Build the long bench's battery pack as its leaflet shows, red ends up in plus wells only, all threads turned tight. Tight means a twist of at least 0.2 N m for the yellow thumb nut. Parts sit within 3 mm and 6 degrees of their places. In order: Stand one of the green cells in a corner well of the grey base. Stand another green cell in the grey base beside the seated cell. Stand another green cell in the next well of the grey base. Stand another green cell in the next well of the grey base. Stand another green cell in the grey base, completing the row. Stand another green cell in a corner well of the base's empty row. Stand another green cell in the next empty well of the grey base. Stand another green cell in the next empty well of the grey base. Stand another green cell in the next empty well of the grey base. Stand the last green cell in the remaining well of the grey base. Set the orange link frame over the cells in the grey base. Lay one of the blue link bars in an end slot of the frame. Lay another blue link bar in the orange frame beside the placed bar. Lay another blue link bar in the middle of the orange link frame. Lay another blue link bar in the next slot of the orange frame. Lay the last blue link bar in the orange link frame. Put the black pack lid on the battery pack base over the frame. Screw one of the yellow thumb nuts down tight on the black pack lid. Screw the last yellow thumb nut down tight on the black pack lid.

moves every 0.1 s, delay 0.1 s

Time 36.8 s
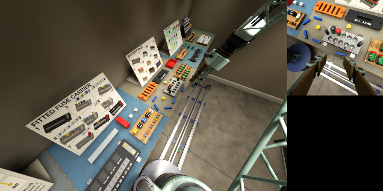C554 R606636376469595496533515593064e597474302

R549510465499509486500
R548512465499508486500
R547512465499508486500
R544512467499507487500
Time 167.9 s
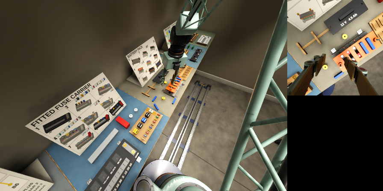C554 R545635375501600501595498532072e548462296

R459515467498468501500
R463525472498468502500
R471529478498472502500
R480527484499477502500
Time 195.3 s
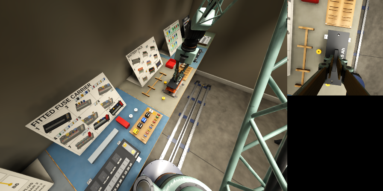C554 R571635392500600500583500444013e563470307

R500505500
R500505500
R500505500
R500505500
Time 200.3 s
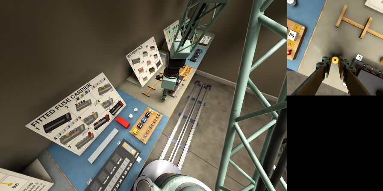C554 R544658359500600500531500595023e547468305

R500498500
R500488500500496500500
R501477501500491500500
R503469503500484500500
R506469506500477500500
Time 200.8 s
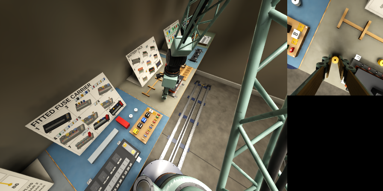C554 R544651360500600501521500598023e548464298

R509470508499470500500
R511474510499466499500
R513485512500465499500
R515494515500464500500
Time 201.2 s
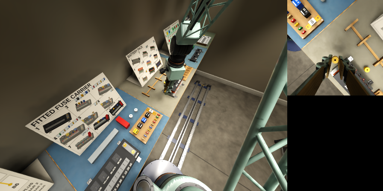C554 R548638363500600500474500597023e551460292

R515495515500464500500
R515489515500465500500
R513485512501465499500
R511485510501466499500
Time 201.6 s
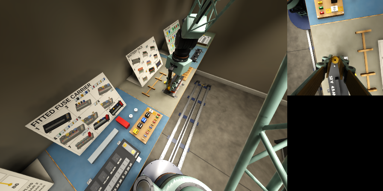C554 R555634370499600499428500569023e555460293

R508488507501470499500
R506493506500476500500
R503503504500484500500
R502511502500490500500
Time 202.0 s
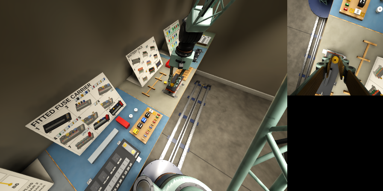C554 R558630373500600500406500533023e556460293

hold
R500503500501499499500
hold
hold
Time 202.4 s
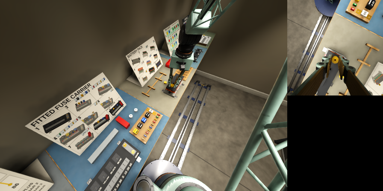C554 R558633373500600500404500527023e556461294

hold
R500502499
R500505500
R500506500
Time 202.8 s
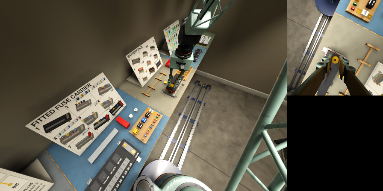C554 R558634373500600500404500527023e556461295

R500506500
R500505499
R500505500
R500505500
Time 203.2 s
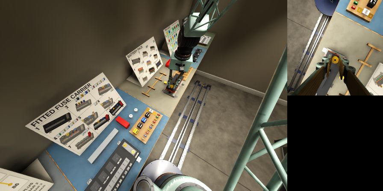C554 R558636373500600500404500527023e556462296

hold
hold
R500501500500517500500
R500501500500534501500
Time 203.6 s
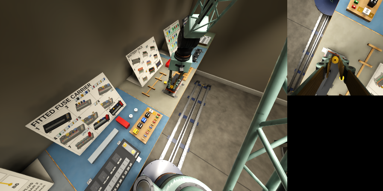C554 R558637373500600500405500530023e556463297

R500501500500540501500
R500501500500540500500
R500501500500540500500
R500501500500540500500
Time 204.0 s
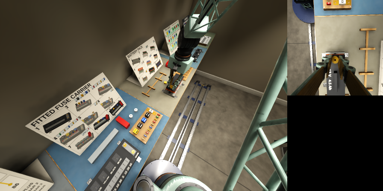C554 R558637373500600500439500579023e556463297

R500501500500540500500
R500501500500540500500
R500501500500540501500
R500501500500539500500
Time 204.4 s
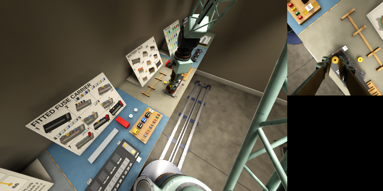C554 R558637373500600500496500600023e556463297

R500501500500539500500
R500501500500539500500
R500501500500539500500
R500501501500539500500
